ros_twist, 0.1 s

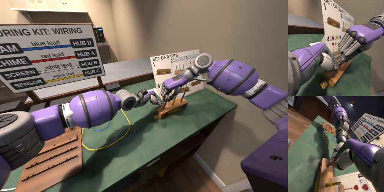R 465 -296 111, 8 17 -98, 24 95 19, 2, tips 15 34 124, 16 59 125, 7 44 71, -10 40 63. L 477 -284 78, -41 -70 -58, -87 50 0, 0, tips 11 -42 124, 17 -49 125, 6 -44 67, -10 -41 60. Base. Head -24 38. Camera 171 -35 430, 72 -32 -62, -41 -91 0

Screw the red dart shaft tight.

right_twist: {linear: {x: 0.000, y: 0.000, z: 0.000}, angular: {x: 0.00, y: 0.00, z: 0.00}}
right_gripper: {position: 0.000}
right_thumb: {thumb_x: -0.029, thumb_y: 0.015, thumb_z: -0.002}
right_index: {index_x: 0.041, index_y: -0.016, index_z: -0.003}
right_middle: {middle_x: 0.000, middle_y: 0.000, middle_z: 0.000}
right_ring: {ring_x: 0.000, ring_y: 0.000, ring_z: 0.000}
left_twist: {linear: {x: 0.000, y: 0.000, z: 0.000}, angular: {x: 0.00, y: 0.00, z: 0.00}}
left_gripper: {position: 0.000}
left_thumb: {thumb_x: 0.000, thumb_y: 0.000, thumb_z: 0.000}
left_index: {index_x: 0.000, index_y: 0.000, index_z: 0.000}
left_middle: {middle_x: 0.000, middle_y: 0.000, middle_z: 0.000}
left_ring: {ring_x: 0.000, ring_y: 0.000, ring_z: 0.000}
cmd_vel: {linear: {x: 0.000, y: 0.000}, angular: {z: 0.00}}
head: {pan: 0.00, tilt: 0.00}
